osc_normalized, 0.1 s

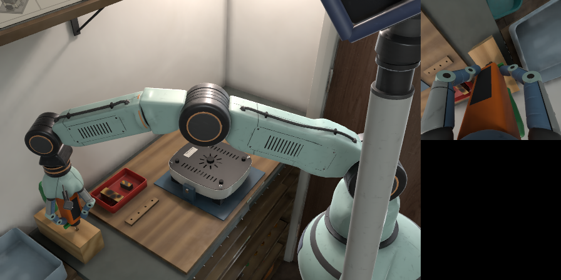R 582 364 137, 1 1 -100, 86 51 1, 41, tips 0 -29 146, 22 13 146, -26 16 146. Base. Camera -93 712 892, 45 -65 -61, -82 -57 0

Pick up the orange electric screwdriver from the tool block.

[0.000, 0.000, 0.030, 0.000, 0.000, 0.000, 0.63, 0.000, 0.000, 0.000, 0.000, 0.000, 0.000, -0.001, -0.007, 0.002, 0.000, 0.000, 0.000]
